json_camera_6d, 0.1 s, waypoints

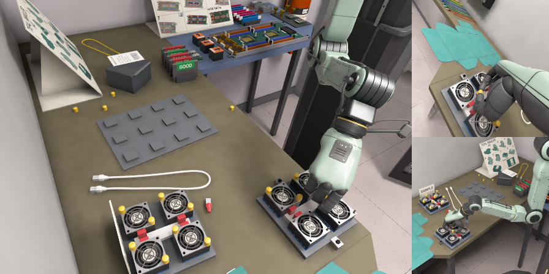R 267 145 645, -5 72 69, -53 56 -63, 1, tips 22 41 128, 25 68 130, 8 53 76, -14 51 67. Base. Camera 594, 5 -72 -69
{"arm": {"position": [0.267, 0.145, 0.645], "rotation": [0.845, 0.402, -0.353, -0.532, 0.564, -0.632], "gripper": 0.001, "thumb": [0.022, 0.041, 0.128], "index": [0.025, 0.068, 0.130], "middle": [0.008, 0.053, 0.076], "ring": [-0.014, 0.051, 0.067]}, "base": [0.000, 0.000, 0.000]}

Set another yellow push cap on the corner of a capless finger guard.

{"arm": {"position": [0.266, 0.146, 0.647], "rotation": [0.847, 0.395, -0.355, -0.529, 0.564, -0.634], "gripper": 0.000, "thumb": [0.023, 0.045, 0.127], "index": [0.025, 0.064, 0.128], "middle": [0.008, 0.052, 0.077], "ring": [-0.014, 0.051, 0.067]}, "base": [0.000, 0.000, 0.000]}
